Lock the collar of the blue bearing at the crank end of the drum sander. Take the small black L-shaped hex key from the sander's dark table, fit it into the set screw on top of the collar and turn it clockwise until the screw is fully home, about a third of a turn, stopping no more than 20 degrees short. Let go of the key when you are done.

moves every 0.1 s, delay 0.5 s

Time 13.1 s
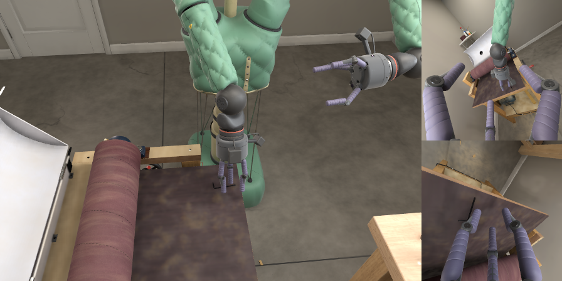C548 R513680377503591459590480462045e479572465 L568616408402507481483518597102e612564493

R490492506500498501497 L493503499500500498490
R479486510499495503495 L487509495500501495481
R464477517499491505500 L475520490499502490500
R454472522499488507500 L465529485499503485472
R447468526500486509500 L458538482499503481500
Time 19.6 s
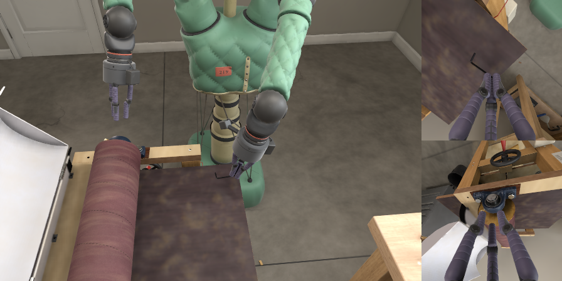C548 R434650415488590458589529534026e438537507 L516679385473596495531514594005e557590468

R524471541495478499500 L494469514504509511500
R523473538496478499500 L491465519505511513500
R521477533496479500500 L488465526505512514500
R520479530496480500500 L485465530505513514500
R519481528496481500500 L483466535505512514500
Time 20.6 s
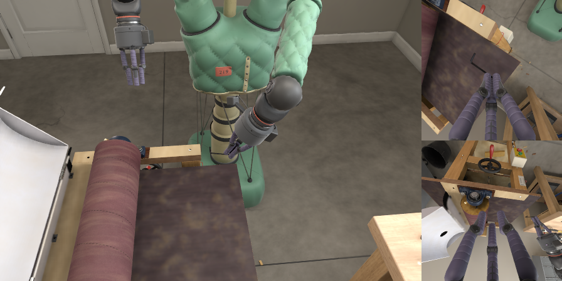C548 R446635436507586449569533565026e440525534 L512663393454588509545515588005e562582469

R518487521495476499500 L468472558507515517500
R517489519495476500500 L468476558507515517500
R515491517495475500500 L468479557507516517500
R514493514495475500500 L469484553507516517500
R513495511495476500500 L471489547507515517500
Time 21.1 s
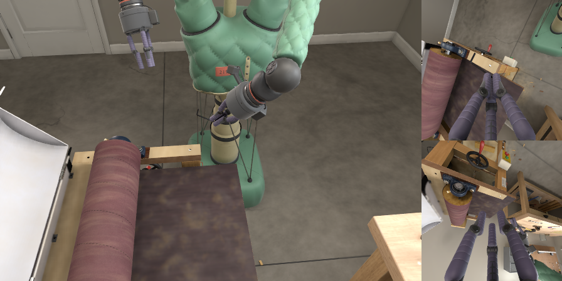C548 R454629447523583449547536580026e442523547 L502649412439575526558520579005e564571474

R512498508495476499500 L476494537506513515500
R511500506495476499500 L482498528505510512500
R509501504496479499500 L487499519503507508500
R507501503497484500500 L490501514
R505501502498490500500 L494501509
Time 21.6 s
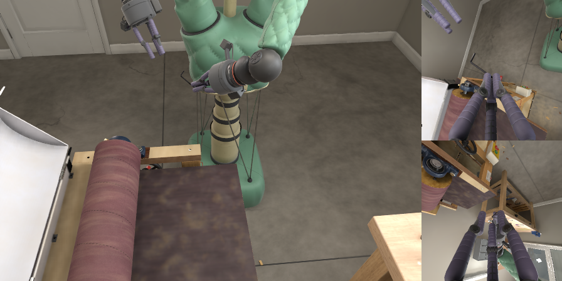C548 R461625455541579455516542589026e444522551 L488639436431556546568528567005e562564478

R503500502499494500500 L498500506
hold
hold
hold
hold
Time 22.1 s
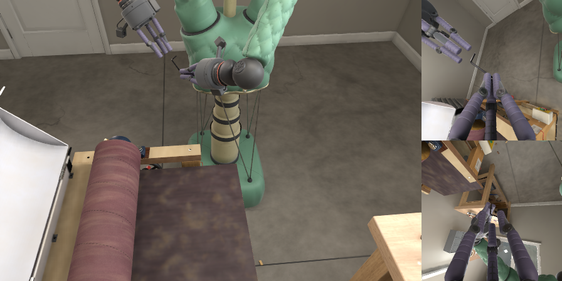C548 R465625457555576466488548587026e442523545 L479639447431541559572535559005e557568477

R507506498
R512514494
R516519493500499500500
R515517493
R511512495
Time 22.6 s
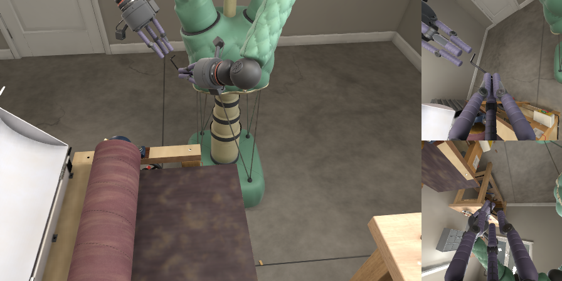C548 R465625457557576468484549586026e441523544 L478639448431541560572536559005e556567477

R508507498
hold
hold
hold
R501499501500500500474
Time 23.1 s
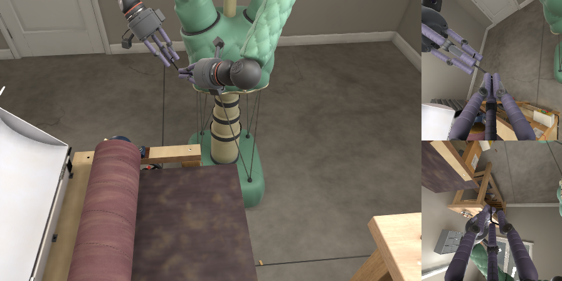C548 R470632454557576469483548586026e439525538 L478639448431541560572535559005e556567477

hold
hold
hold
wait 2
L500498501500500500514
hold
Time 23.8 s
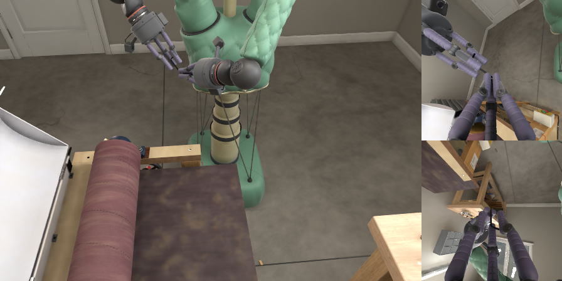C548 R471633453557576469483548586025e439526535 L478639448431541560572535559005e556567477

hold
R502498502500500500500
R501498501
hold
L503498500
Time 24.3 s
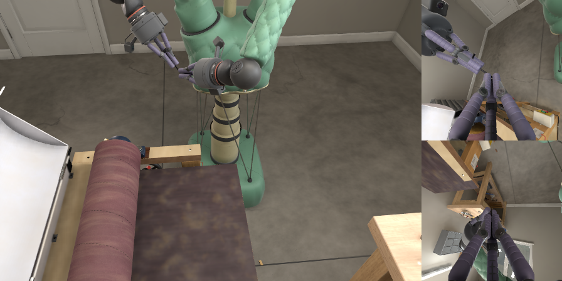C548 R471633453557576468483549586003e439526535 L478639448431541560572535559005e556567477

L510494494
R500498501 L517489488
R496496500501503501500 L518489488
R490494497502507502500 L514491492
R476494486504513502500 L512492495
R462496473506517503500 L514490495
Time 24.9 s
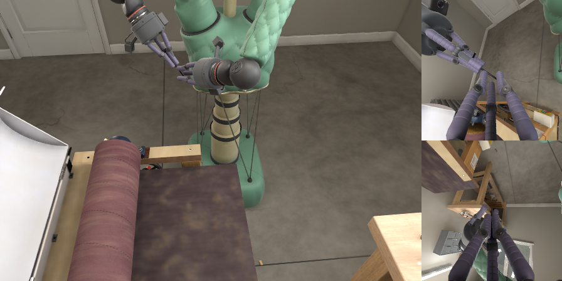C548 R471633454557576468483548586003e439525535 L478639448431541560572535559020e556567477

R454501462506517503500 L520488496
R451505456506516503500 L525486499
R452510455505515503500 L527485505
R453512454504515503500 L527485510
R454516454504514503500 L526486515
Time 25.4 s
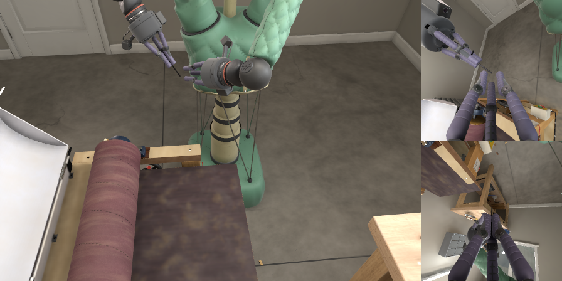C548 R467632452554577466489546588003e439525537 L484636444431541560572535559020e559568477

R455519455505515503500 L524487517
R457525456505516504500 L521489517
R461529460505518504500 L517491515
R473527472504515504500 L513493512
R485521484503512503500 L508495509
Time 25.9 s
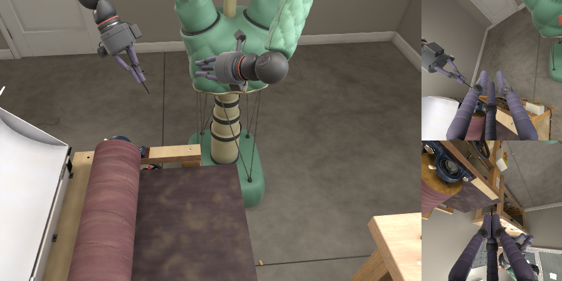C548 R445636432541583462510538592003e433532521 L495630444431541559572535559020e567562480

R495512494502507502500
R499505499501504501500 L503498504
R501501501
hold
hold
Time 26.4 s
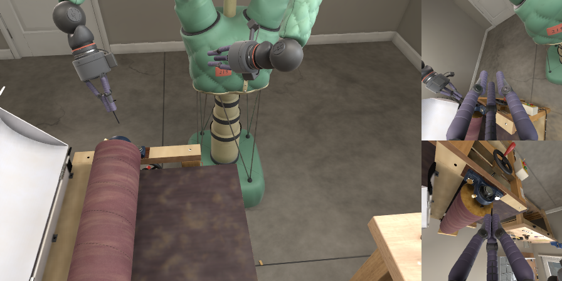C548 R429646416530587461528531591003e428541509 L502627450431541559572535560020e572557484

hold
R500505501499501502500
R500511501499501503500
R501512500
R503508499
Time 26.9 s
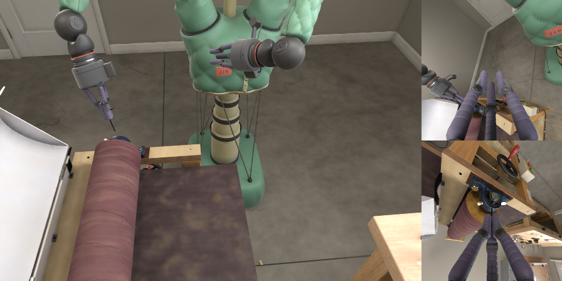C548 R427650414526588460534530589003e428543506 L503627451431541560572535559020e573556485

R503503499
R503501500
hold
hold
R501498501
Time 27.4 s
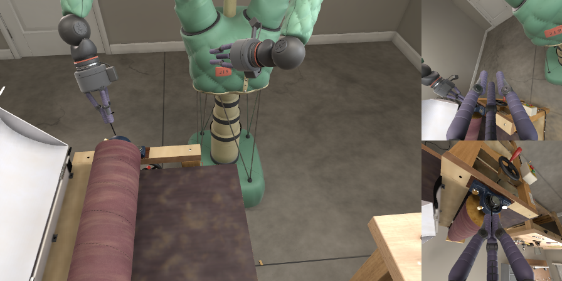C548 R427654414524588460534532589003e428543505 L503626451431541560572535559020e573556485

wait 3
R503500500
R504501499
R504502499
R502501500499501500500
R501500503
R500500504
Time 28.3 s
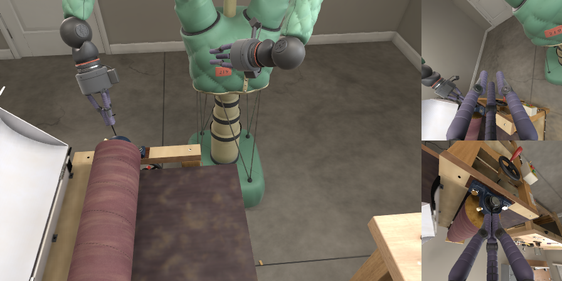C548 R428655413523588460534532589003e428544504 L503626451431541560572535559020e573556485

R500500505
R501500504502499500500
R502498501507498501500
R503497498513497503500
R504497495518497505500
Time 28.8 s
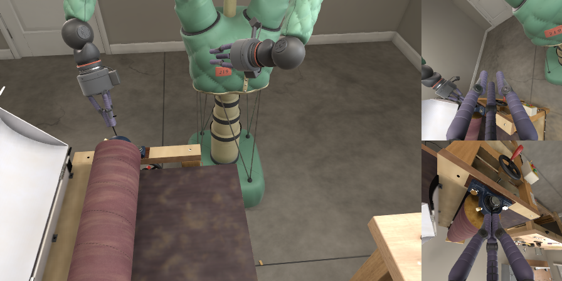C548 R428655412523588459534532588003e428545503 L503626451431541560572535559020e573556485

R504497494519497506500
R504498494519497506500
R503499494518497505500
R503500494516497505500
R503501494514498504500
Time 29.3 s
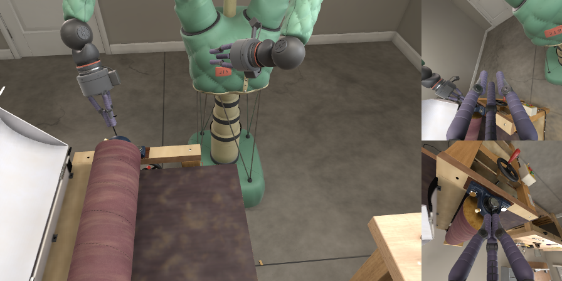C548 R428656413523591465533527591003e428545502 L503626451431541560572535559020e573556485

R503502496510499503500
R503502498
hold
hold
hold
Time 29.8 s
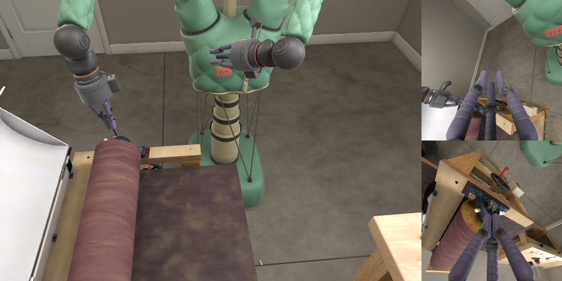C548 R429655409517598491527504596003e432552491 L503627451431541560572535559020e573556485

hold
R502501502502510500500
R502501502503523500500
R502501502506540500500
R502501502507553500500
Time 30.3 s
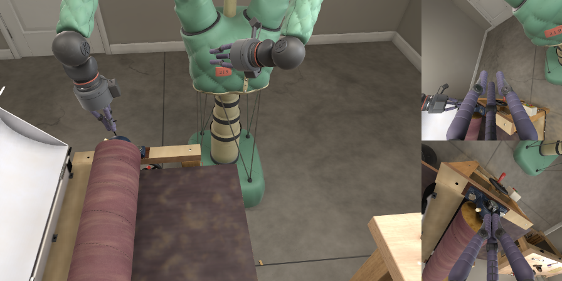C548 R429655408514599500527497596003e434556486 L503626451431541560572535559020e572556485

R502501502509561499500
R502501502509564499500
R502501502509563499500
R503501502508558500511
R503501503506541500500
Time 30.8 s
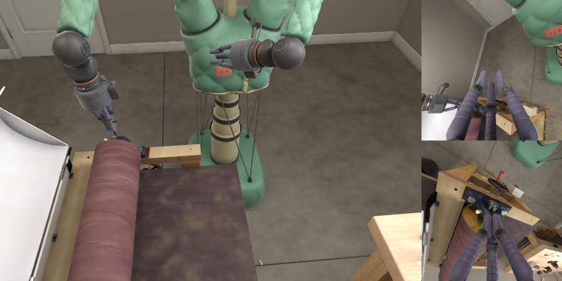C548 R429655408514599500547494588003e434556486 L503626451431541560572535559020e572556485

hold
R502500502
hold
hold
R501497501500501500500
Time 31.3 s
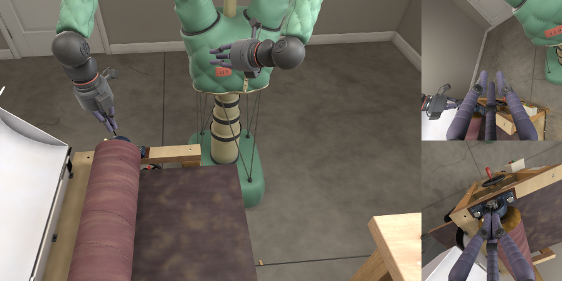C548 R429655408514599500598486517003e434556486 L503626451431541560572535559020e572556485

R502495501501507500500
R503493501502514500500
R503493501502520500500
R503495501503522500500
R503498501503523500500
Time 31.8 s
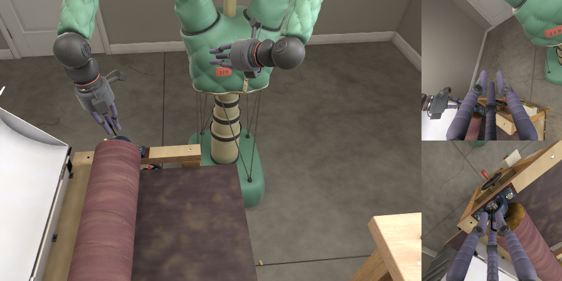C548 R430656408514599500599486498017e434556486 L503626451431541560572535559020e572556485

R503499501503523500500
R502498502503523500500
R502498502503521500500
R502498502502515500500
hold
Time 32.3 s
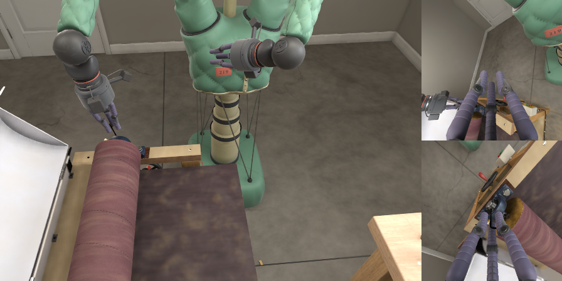C548 R430654408514599500596486475017e434555487 L503626451431541560572535559020e573556485

hold
R501498501500500500483
hold
hold
hold
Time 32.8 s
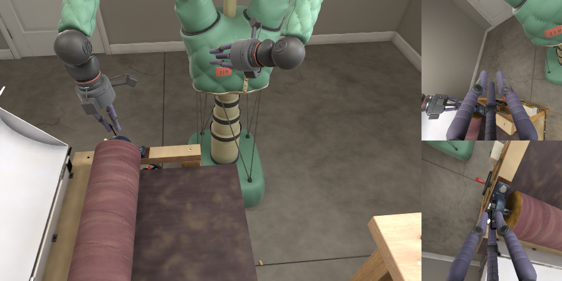C548 R431654408514599500584488447017e434555487 L503626451431541560572535559020e573556485

hold
R501498502
R502498504501501500500
R502497504502508500500
R502497504503515500500
R502497503503521499500
R502497503504523499500
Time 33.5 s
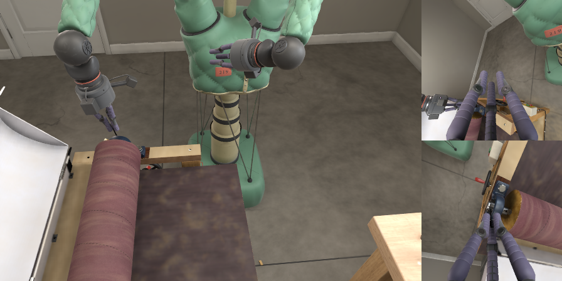C548 R431654407514599499584488447007e434555487 L503627451431541560572535559020e573556485

R502497503504524499500
R502498503505524499500
R502498503505524499500
R502498503505525499500
R502498503505525499500
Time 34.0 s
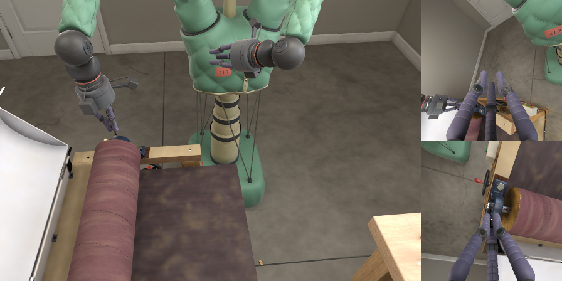C548 R431654407513599499577489437007e434555487 L503627451431541560572535559020e573556485

R502498503505526499500
R502498503504526499500
R501498503504526499500
R501498503504526499500
R501498503505527499500
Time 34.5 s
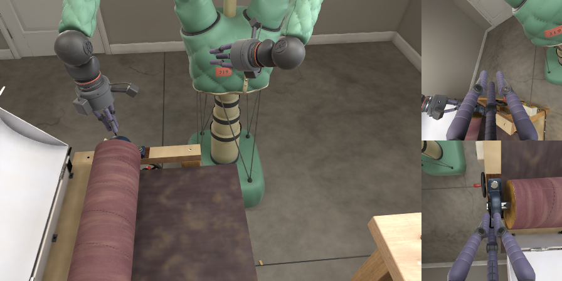C548 R431654407513599499550492414010e435555486 L503627451431541560572535559020e573556485

R501498503505528499500
R500498503504528499500
R500499503504528499500
R500499504504528499500
R500499504504529499500
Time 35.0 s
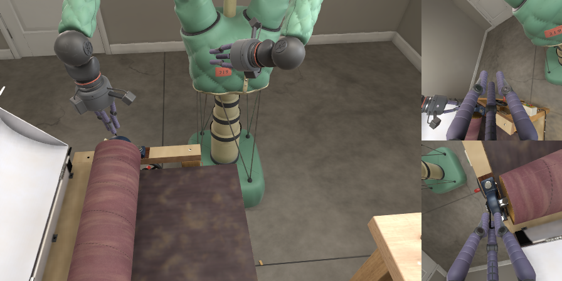C548 R431654406513599499524496403012e435555486 L503627451431541560572535559020e573556485

R500499504504528499500
R500499505503522499500
R500499505502516499500
hold
hold
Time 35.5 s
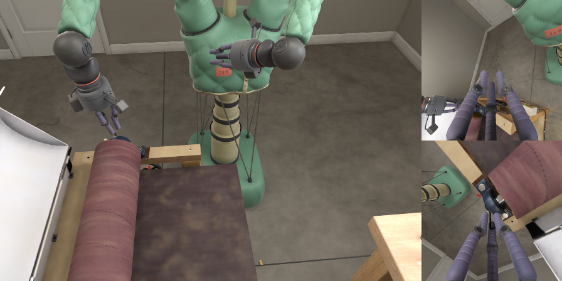C548 R431654406513599500490501401016e435556486 L503627450431541560572535559020e573556485

hold
hold
R502498507501502500500
R502498507500497500500
R502498507499492500500
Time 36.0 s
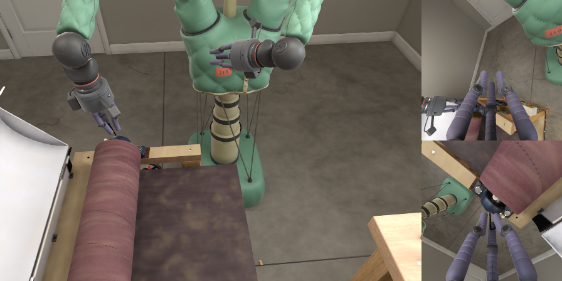C548 R430654405513599500474503404018e435556485 L503627450431541560572535559020e573556485

R502498507499489499500
R502498507499487499500
R502498507500487500509
R502498506501492500500
hold
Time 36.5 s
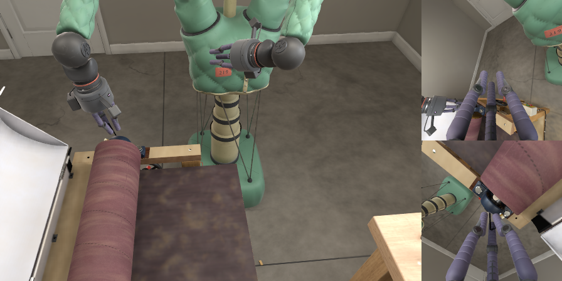C548 R430654405514599499478502403018e435556486 L503627450431541560572535559020e573556485

hold
hold
R501498501500501500500
R501498500
R500490501
